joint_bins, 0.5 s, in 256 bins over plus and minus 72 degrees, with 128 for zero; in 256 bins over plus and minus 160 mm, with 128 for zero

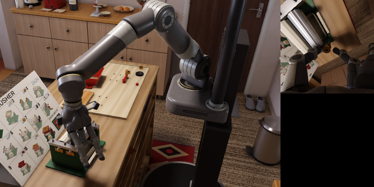R joints -56 39 -3 80 -18 72 -111, 437 516 146, 1 0 -100, -80 60 0, 37, tips 0 -32 176, 30 124 157, 0 29 178, -30 125 156. Torso joints 797. Base. Camera 37 1229 877, 19 -82 -53, -97 -25 4

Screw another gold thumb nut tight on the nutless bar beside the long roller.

131 128 132 129 125 127 113 63 128 128 128 128 128 128 128 128 128 128 128 128 128 128 128 128
